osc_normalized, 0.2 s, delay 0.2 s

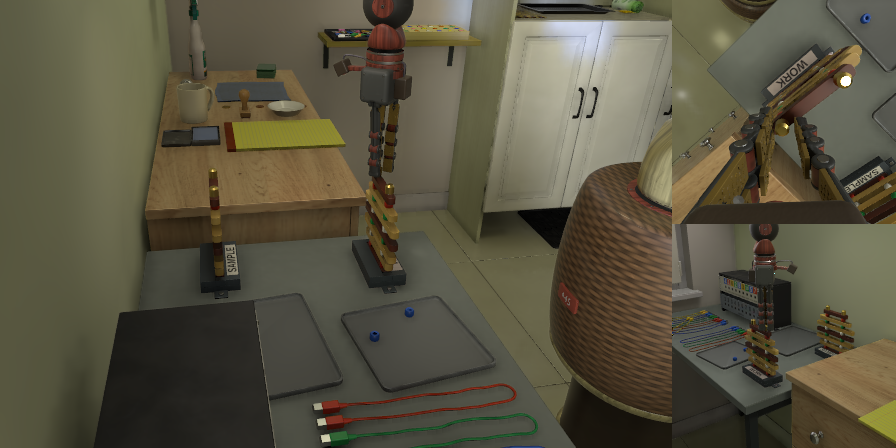R 503 -214 981, -1 0 -100, 56 83 0, 23. Base. Camera 735 781 1384, -14 -88 -46, -99 14 3

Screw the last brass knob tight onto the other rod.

[0.000, 0.000, 0.000, 0.000, 0.000, 0.000, 1.00, 0.000, 0.000, 0.000]
